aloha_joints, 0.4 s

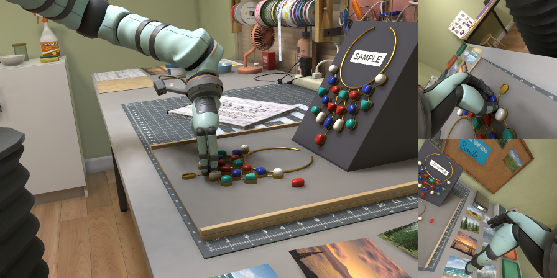R joints 124 34 -89 104 -129 94 -109, 464 56 325, 0 0 -100, 100 0 0, 81, tips 13 -10 103, 18 89 104, 3 90 105. L joints 23 69 -36 107 110 -59 -38, 397 274 28, 0 0 -100, -25 97 0, 12, tips 13 -26 105, 18 -52 105, 4 -50 105. Torso joints 231. Camera 485 -395 286, -11 95 -30, 99 10 -7
[0.401, 1.211, -0.631, 1.864, 1.928, -1.033, -0.671, 0.15, 0.013, -0.026, 0.105, 0.018, -0.052, 0.105, 0.004, -0.050, 0.105, 2.171, 0.593, -1.555, 1.812, -2.251, 1.632, -1.900, 1.00, 0.013, -0.010, 0.103, 0.018, 0.089, 0.104, 0.003, 0.090, 0.105, 0.231]

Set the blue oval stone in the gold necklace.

[0.375, 1.239, -0.623, 1.918, 1.836, -0.955, -0.549, 0.19, 0.013, -0.026, 0.105, 0.018, -0.052, 0.105, 0.004, -0.052, 0.105, 2.172, 0.593, -1.555, 1.813, -2.251, 1.632, -1.899, 1.00, 0.013, -0.010, 0.103, 0.018, 0.089, 0.104, 0.003, 0.090, 0.105, 0.231]
